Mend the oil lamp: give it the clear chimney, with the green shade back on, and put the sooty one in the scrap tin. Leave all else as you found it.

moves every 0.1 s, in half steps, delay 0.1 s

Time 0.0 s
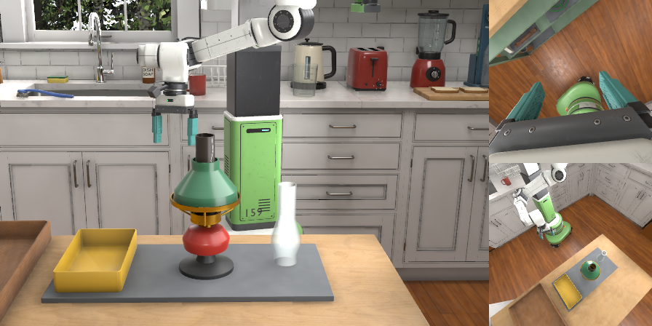C515 R450596660498599488407503536094e449546749

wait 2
R502498495
R505496487497498499500
R507494477493498499500
R508492468490498498500
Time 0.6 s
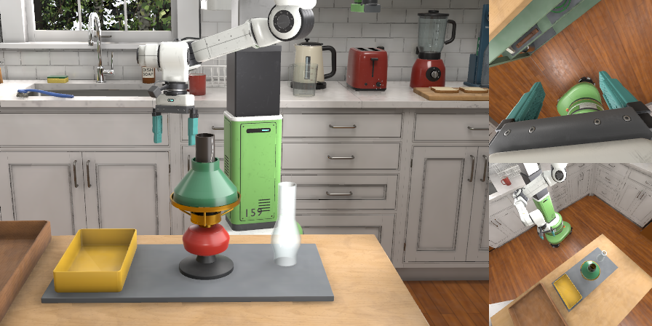C515 R451596657499599486406504535094e449547748

R513490459489498496500
R517486451487496495500e499518472
R520484443485496496500e499522468
R524480437482494495500e499522463
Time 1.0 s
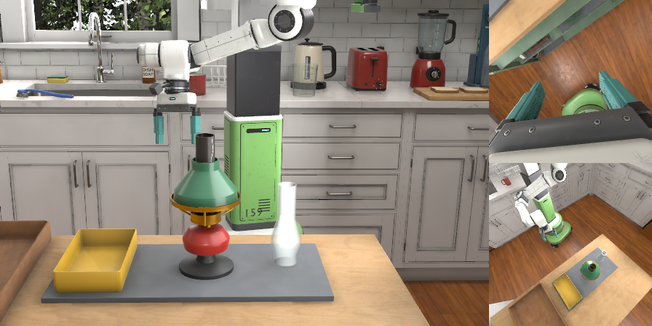C515 R454593647502597477406510532094e448550742

R530476430482494493500e497522460
R536472423478494490500e499524454
R540468417477494488500e501526449
R545464414475494487500e505530447
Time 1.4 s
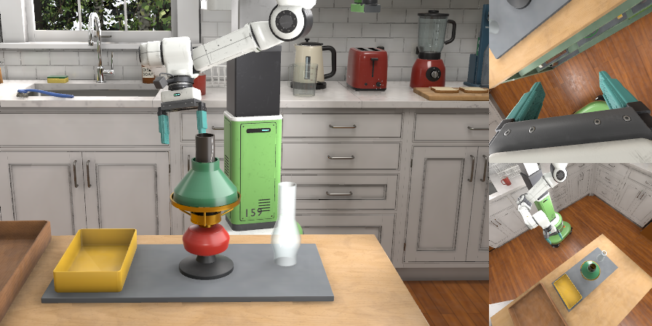C515 R462588631510592463406521526094e448554732

R550460412474494485500e508532444
R556456409473494484500e511534440
R562452409472494482500e515534436
R567448409471494478500e519538435
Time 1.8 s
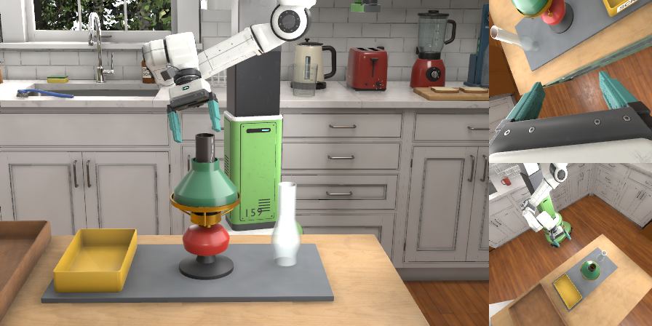C515 R473579612522582448408536516094e450561719

R569444410470494476500e525540434
R573442413471494474500e531542432
R577438417472494471500e537542431
R579438421471496469500e542544433
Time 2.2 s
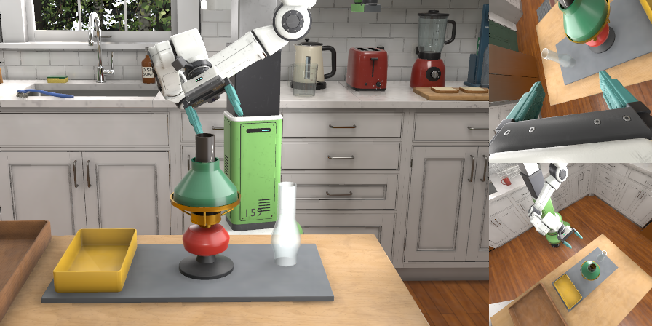C515 R488567594539564434416554503094e456569705

R579438426472498467500e548544435
R577440431475498463500e556546438
R574442436476498460500e563546439
R571446442478498460500e568546446
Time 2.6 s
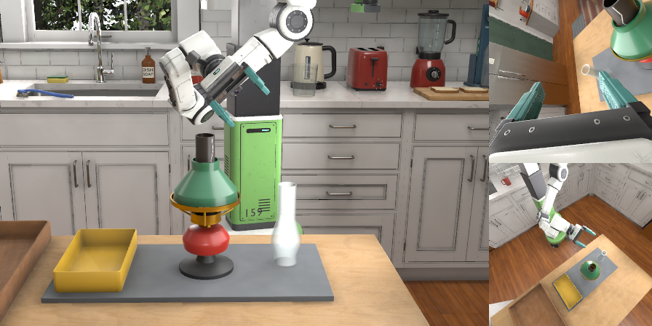C515 R504554579554539425433573490094e467577691

R568452446480500456500e572546450
R563460450484502455500e579546456
R558466452488504453500e582544463
R548470455491508449500e583542470
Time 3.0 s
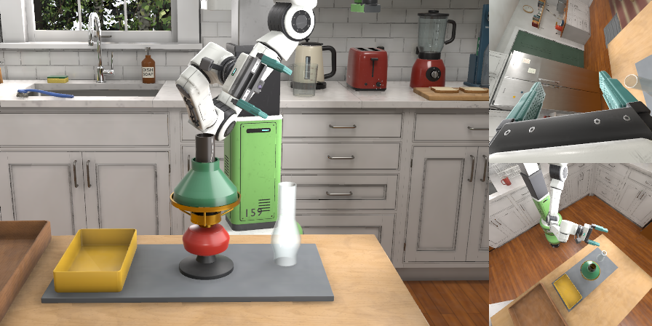C515 R518545568562512422459589481094e482586681

R537470455493512444500e583540476
R524464454493518440500e582536483
R502454455492524433500e575528486
R480444461492530429500e568522490
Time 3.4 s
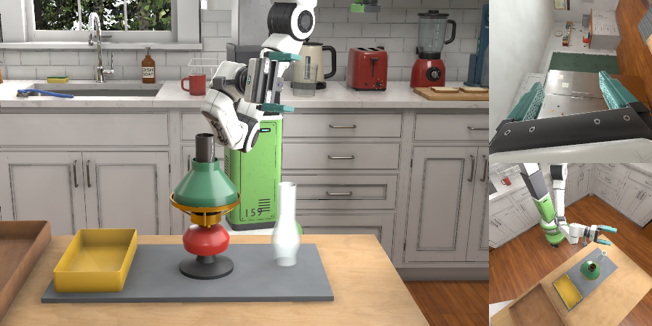C515 R523538559551483416498598479094e499593677

R461436471492532427500e559518489
R447432484487530427500e551512491
R436432498485528426500e542508492
R429436512480528426500
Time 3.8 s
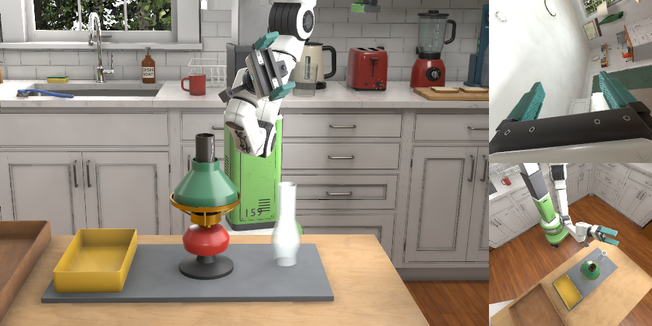C515 R513525554516458411542585468094e509596675

R424442525476526427500
R421456535474524426500e537506494
R422464546470524428500e537506494
R424476556466524430500e537504494
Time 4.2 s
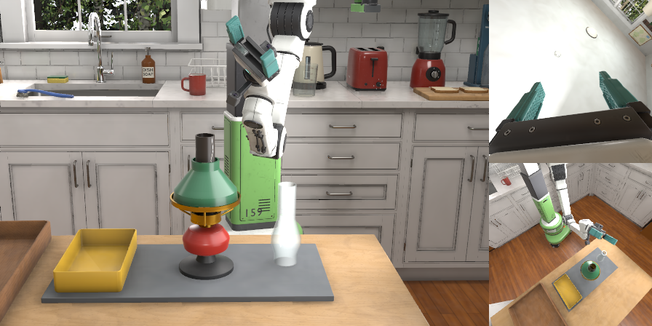C515 R497516561475445420570547446094e517597674

R426488564463522431500e533504496
R430500573459522433500e532504499
R435514581458524435500e533504501
R442524587455524439500e533504501
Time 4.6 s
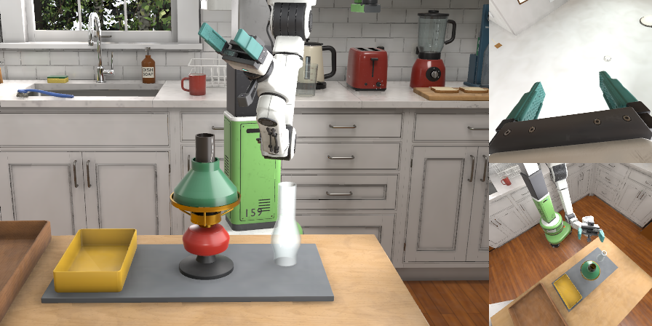C515 R482517575438448442571495429094e524598674

R450534590452526442500e531502501
R459542595451526445500e529502502
R467548598450528448500e529502502
R471554598449528450500e530502500
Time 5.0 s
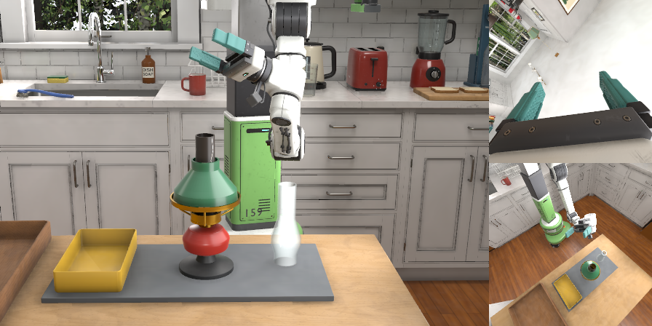C515 R473526594412464471546446429094e530599675

R477560596447530449500e531498495
R479568590443530446500e532492488
R477572576438528440500e537484475
R471572548437522438500e539474461
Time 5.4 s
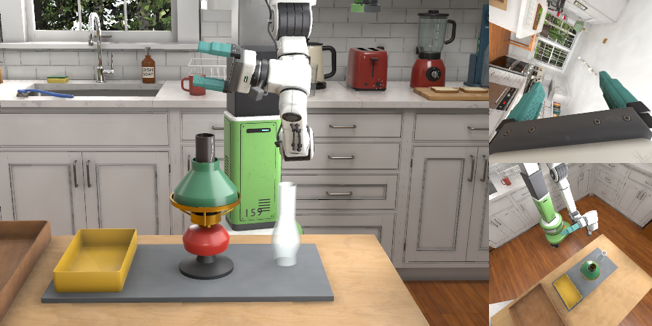C515 R468540612400495498505412453094e537598674

R469564509442512438500e540466447
R470556476447500440500e542458442
R475550454451492443500e544454441
R485546441452486447500e544450446
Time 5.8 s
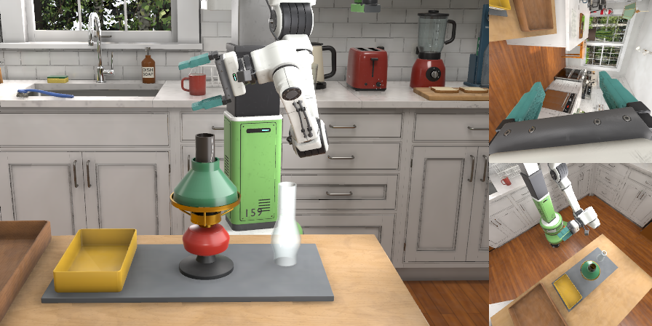C515 R462553609407536495464407489094e546590663

R494540433454484450500e542450451
R503534429454484455500e541450455
R512530429454486457500e539450461
R521526429458486460500e539452465
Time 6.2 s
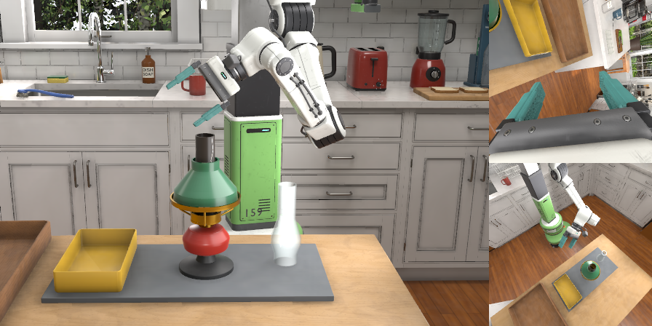C515 R463561595426559469435425512094e554580654

R527522433459488461500e537452470
R533518437461490462500e535456476
R535514441464492463500e532456479
R537512446465492465500e531460482
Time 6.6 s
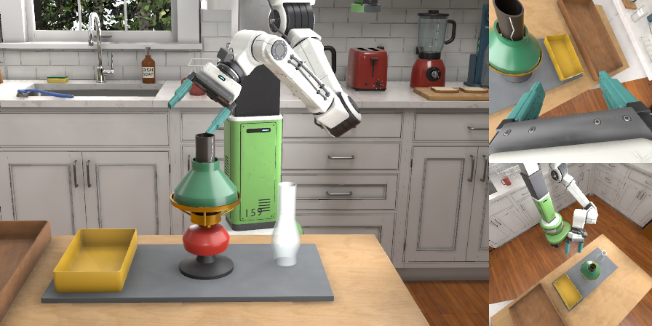C515 R469566581446565447416451524094e562571648

R539508450468494468500e531462486
R539504454472494471500e527464488
R537502460474496472500e526466489
R533502466476498476500e523472492
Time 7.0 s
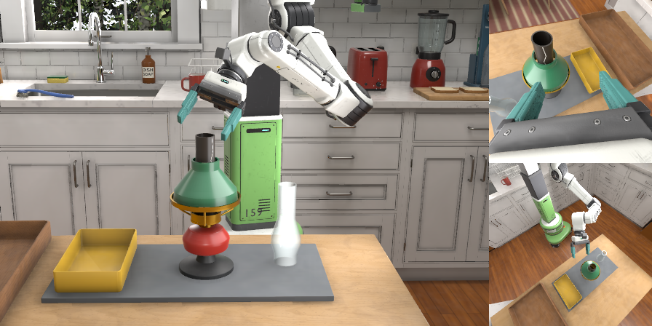C515 R477567571463562431407476529094e568563646

R533500470479498478500e517476495
R528498474483498481500e515478495
R523498479486498484500e513480494
R519498483490498487500e512484497
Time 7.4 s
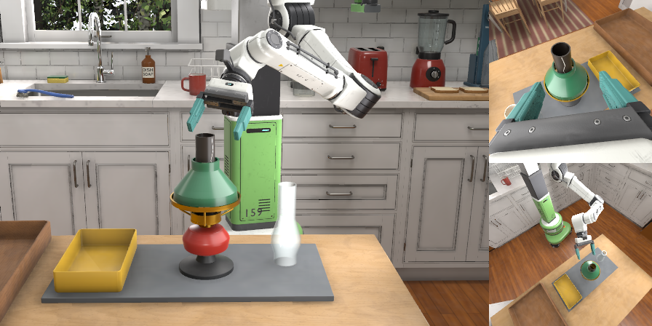C515 R483567566472557423405493530094e571559644

R517498488491498489500e508488499
R510498493
R505498496497500497500
hold
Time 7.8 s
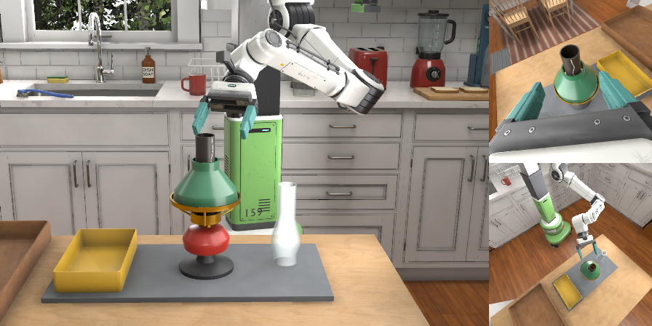C515 R485567564476555420404499529094e573557644

hold
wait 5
R492508488500500500488
R484520470
R475534448
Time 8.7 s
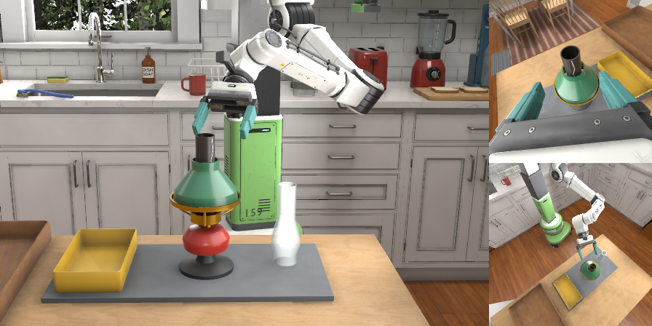C515 R484568562475555420404500529094e571557643

R473542435499502498500
R477540438499502498483
R482532451
R489522465
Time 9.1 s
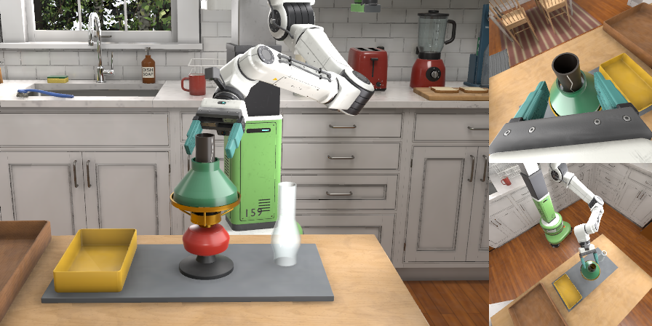C515 R479576550475555420405500530073e563557640

R491516475
hold
R498502496
hold
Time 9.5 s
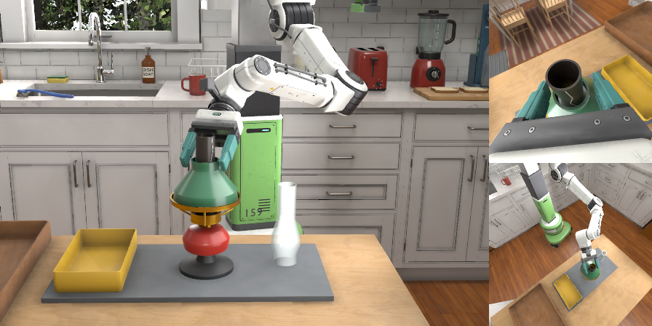C515 R478579545475555420405501530073e561557639

R500498500500500500460
R500498500500500500460
R500498500500500500460
hold
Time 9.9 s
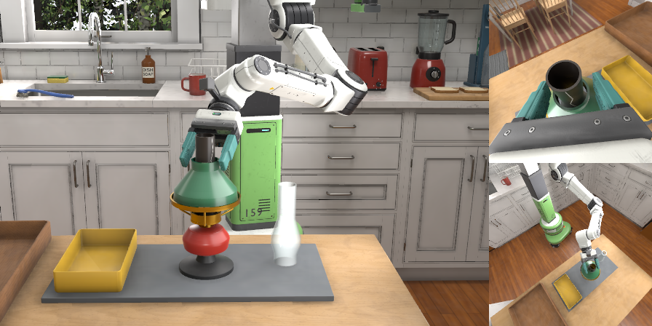C515 R478579545475555420405501530070e561557639

R501500502500500500460
R501500502500500500460
R500500500500500500490
R500500500500500500490
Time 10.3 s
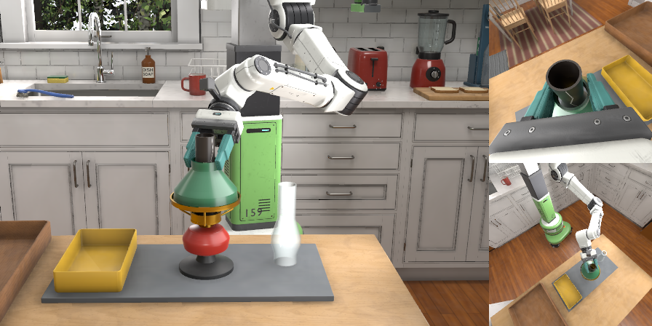C515 R478579545475555420405501530055e561557639

R500500500500500500490
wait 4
R498482501
R500460500
R500426500500498500500
R503404501500496500500
R507392501498494501500
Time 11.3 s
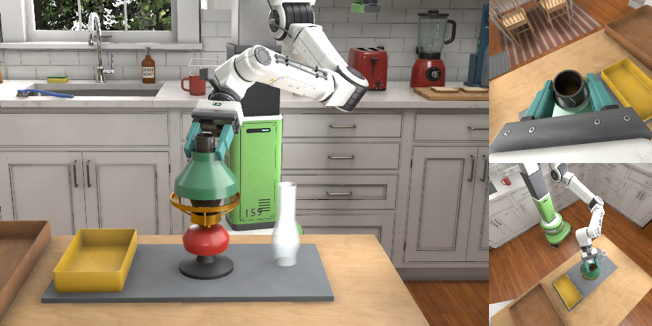C515 R478569545476555420404501529055e561550636

R516394502498492501500
R526406504500492500500
R536418506500494500500
R549432507500492500500
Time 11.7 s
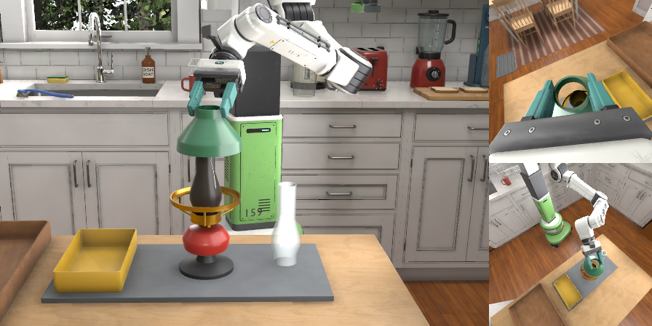C515 R482548546480555419403500524055e564539633

R561446508500492500500
R571462512500492500500
R583478514500492500500
R592498514500490500500
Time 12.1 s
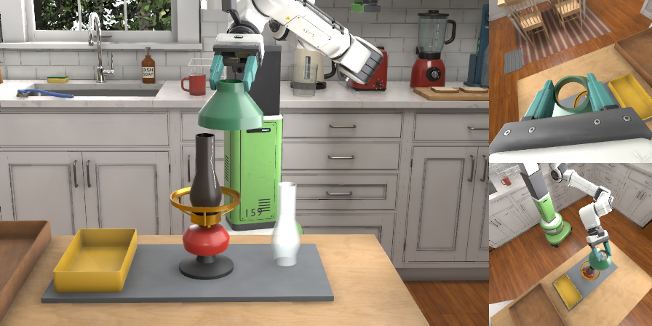C515 R495539548485555418402500519055e573536636

R599514515500488500500
R603532515500488500500
R603544515500488500500
R599554515500488500500
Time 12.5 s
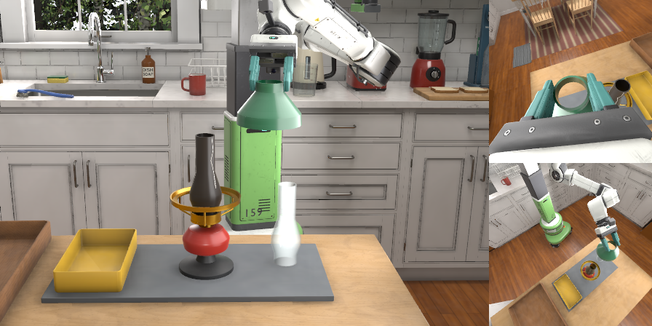C515 R516543551491555417401500511055e586542646

R592562516500486500500e541556558
R588570516500486500500
R585578515500488500500
R580580513500488500500
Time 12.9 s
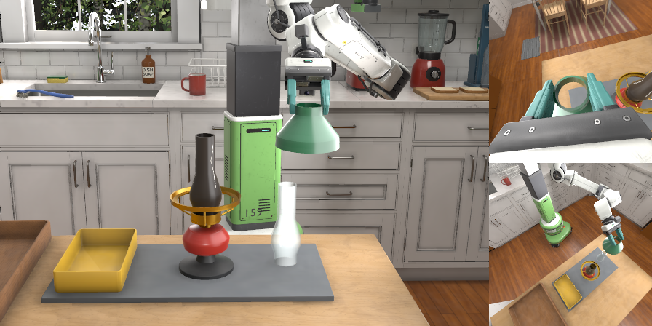C515 R535557554499555416400500501055e594554659

R573586511500488500500
R564592511500488500500
R560594511500488500500
R552598510500488500500
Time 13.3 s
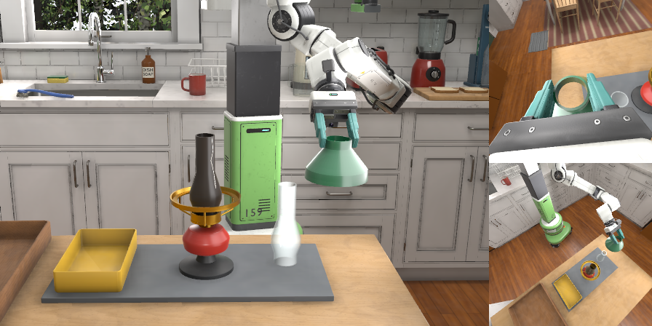C515 R550575556506555416400500493055e596565671

R546602510500488500500
R536606508500490500500
R529604507502492499500e476550535
R519596504502494499500
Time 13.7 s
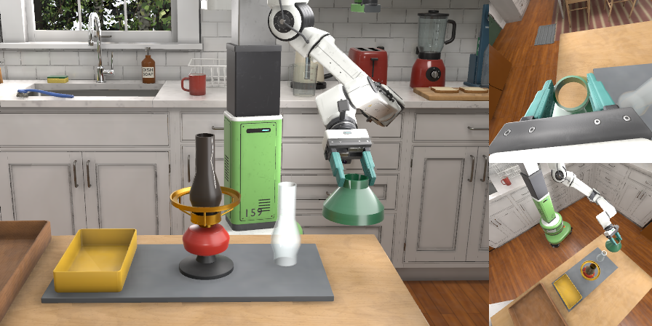C515 R559597558512555417401500485055e593576679

R512582503500494500500
R505558502
R501536502
R501514502
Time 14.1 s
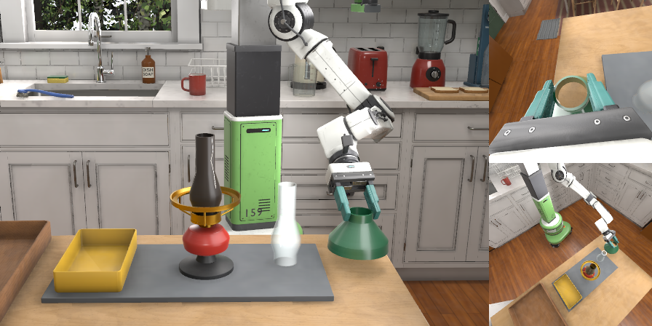C515 R562612558515555418402500482055e589581682

hold
R500498500
R500498500
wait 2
R500508500
